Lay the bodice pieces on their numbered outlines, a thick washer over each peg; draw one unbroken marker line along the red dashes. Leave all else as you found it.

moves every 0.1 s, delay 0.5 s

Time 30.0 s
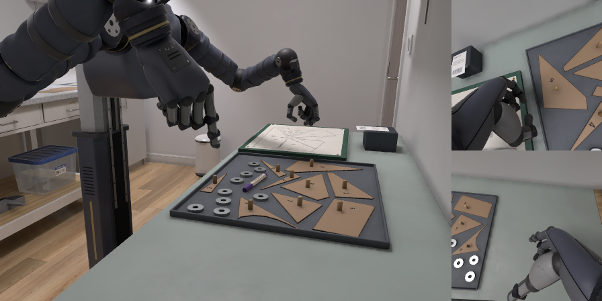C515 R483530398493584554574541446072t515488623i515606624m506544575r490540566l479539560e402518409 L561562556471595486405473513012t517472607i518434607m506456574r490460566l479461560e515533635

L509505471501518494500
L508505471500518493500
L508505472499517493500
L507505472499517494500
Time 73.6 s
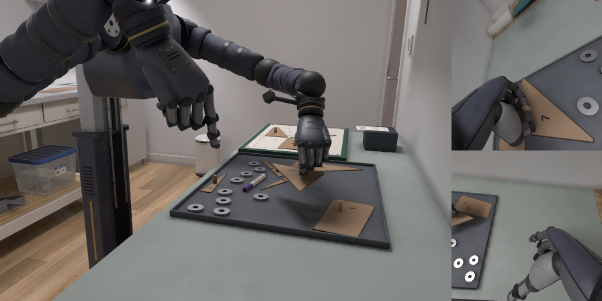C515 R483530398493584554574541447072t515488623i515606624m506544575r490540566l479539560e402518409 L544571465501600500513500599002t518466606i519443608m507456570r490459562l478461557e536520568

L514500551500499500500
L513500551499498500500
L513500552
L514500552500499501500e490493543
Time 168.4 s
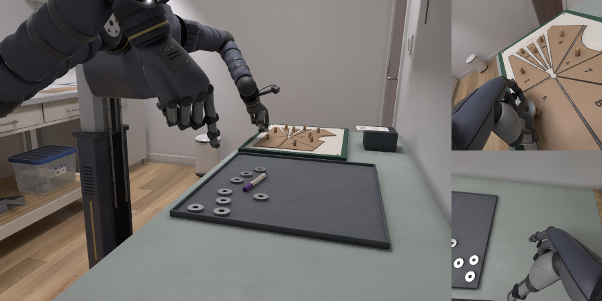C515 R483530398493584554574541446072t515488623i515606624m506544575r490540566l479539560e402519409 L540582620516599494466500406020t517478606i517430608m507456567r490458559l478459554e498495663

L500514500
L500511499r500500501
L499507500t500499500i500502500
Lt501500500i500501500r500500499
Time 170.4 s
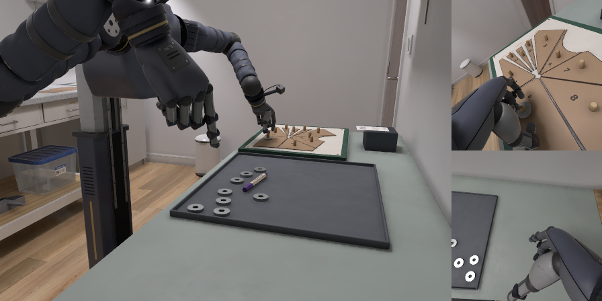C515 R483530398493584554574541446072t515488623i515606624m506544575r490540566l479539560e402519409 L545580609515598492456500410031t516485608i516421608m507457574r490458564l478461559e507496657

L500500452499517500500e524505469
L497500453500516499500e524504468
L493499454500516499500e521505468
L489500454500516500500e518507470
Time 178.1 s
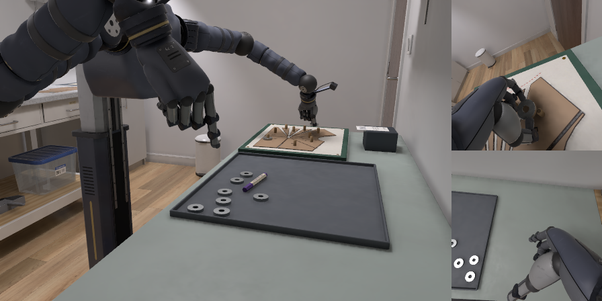C515 R483530398493584554574541447072t515488623i515606624m506544575r490540566l479539560e402519409 L595581652517598498489500401020t517478606i517430608m507456565r490459558l478459552e516496651

L501508499
L500513500
L500515500
L500513500
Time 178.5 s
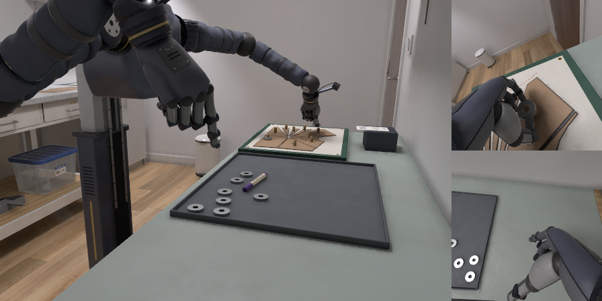C515 R483530398493584554574541447072t515488623i515606624m506544575r490540566l479539560e402519409 L599581650517598498489500401020t517478606i517430608m507456565r490459558l478459552e520497647

L500510500t500498500i500504499r500499499
Lt500499500i500501500r500499500
Lt500501500i500499500r500501500
Lt500502500i500498500r500501500
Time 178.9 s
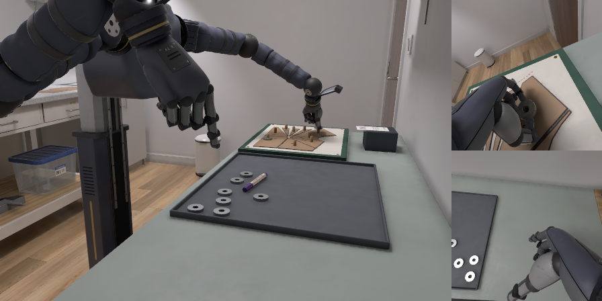C515 R483530398493584554574541447072t515488623i515606624m506544575r490540566l479539560e402519409 L600586649517598498489500401020t517478606i517430608m507456565r490459558l478459552e521499645

Lt500503500i500498500
hold
Li500498500r500500501
L500495500m500500502r500500502l500500502
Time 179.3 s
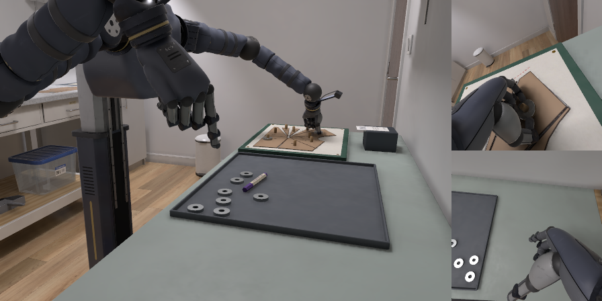C515 R483530398493584554574541447072t515488623i515606624m506544575r490540566l479539560e402519409 L600589649517598498489500401021t517478607i517429608m507456565r490458558l478459552e522500644

L500488500t499502500i499496499m500501505r500500503l500501504
L499482498t499504501i499495500m500500506r500500504
L498480495499501500500m500500506r500500504l500500503
L496485487499504500500m500500504r499499503l500500502e497490505
L493493477500506500500m500500503r500500502e498493503
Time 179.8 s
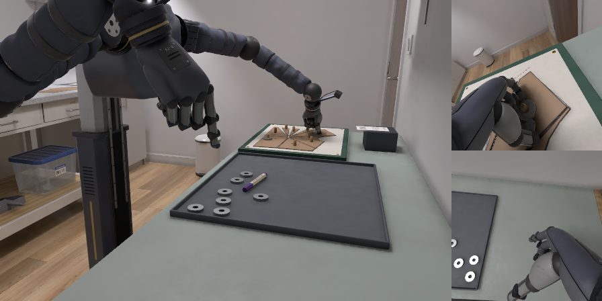C515 R483530398493584554574541447072t515488623i515606624m506544575r490540566l479539560e402519409 L600588649517598498489500401026t517481607i517425608m507456566r490459559l478459553e522500645

L490498468500508500500r500500502l500500501
L487500462500509500500
L486499459500510500500r500501501l501500501
L485500459500511500500r500501501
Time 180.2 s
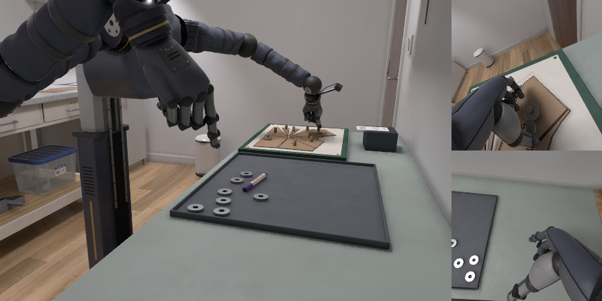C515 R483530398493584554574541447072t515488623i515606624m506544575r490540566l479539560e402518409 L599581647517598497486500401031t516485608i516421608m507456573r490459563l478460557e520496648

L484500459500511500500
L483500459500510501500l500501501e505499495
L482501459500510501500e507499493
L481501459500510500500e507500493
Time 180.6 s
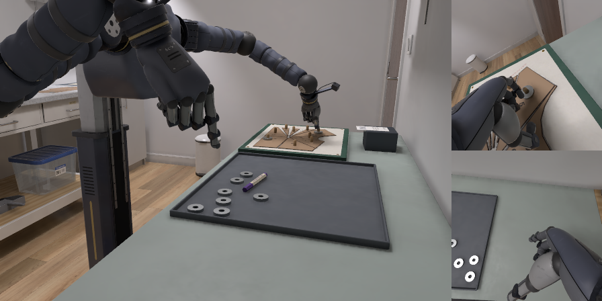C515 R483530398493584554574541447072t515488623i515606624m506544575r490540566l479539560e402519409 L593580631517598495473500404032t516485608i516421608m507456574r490459565l478460558e519496648

L480500459499511500500e506501494
L479499460499511500500e508501491
L478500459500510500500
L477500459500510500500
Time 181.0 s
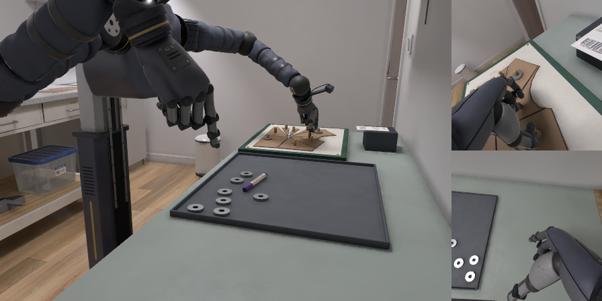C515 R483530398493584554574541446072t515488623i515606624m506544575r490540566l479539560e402518409 L586580613516598493458500409032t516485608i516421608m507456574r490460566l478461559e521496646

L476501460500510501500
L475500460500510501500e513503483
L474500459500511500500e514503481
L474500459500511500500e515505477
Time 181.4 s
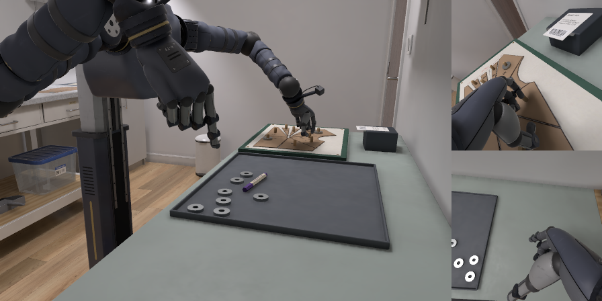C515 R483530398493584554574541447072t515488623i515606624m506544575r490540566l479539560e402519409 L576580594515598490444500417032t516485608i516421608m507456574r490460566l478461559e524496642

L472501460500510500500e515506476
L472500460499510500500e514508472
L471500460500510501500e514509469
L469500460500511501500e513510466
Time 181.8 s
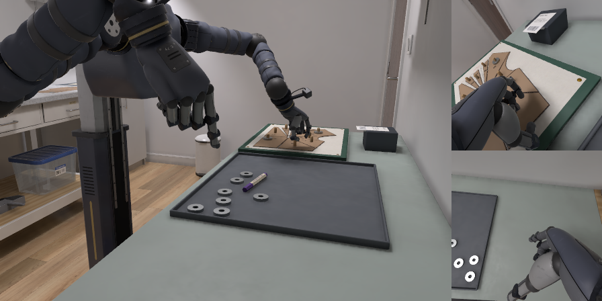C515 R483530398493584554574541446072t515488623i515606624m506544575r490540566l479539560e402518409 L565580577513598488432501427032t516485608i516421608m507456574r490460566l478461559e530498635

L468500460500511500500e513509463
L468500460500510500500e511511460
L467500460500510500500e509512458
L466500460499510500500e506512456
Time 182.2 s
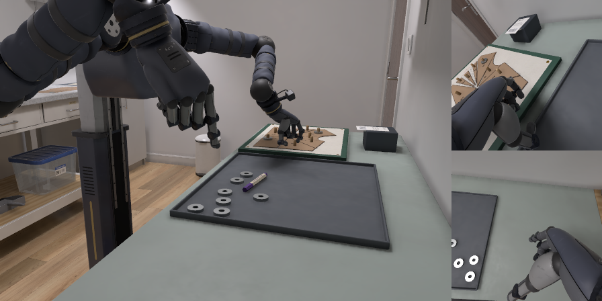C515 R483530398493584554574541446072t515488623i515606624m506544575r490540566l479539560e402518409 L552580559511598487421500438032t516485608i516421608m507456574r490460566l478461559e536502622

L464500460500511500500e504512454
L464500460500511501500e499514452
L465501462500510501500e497513455
L468502467500508500500e495512459
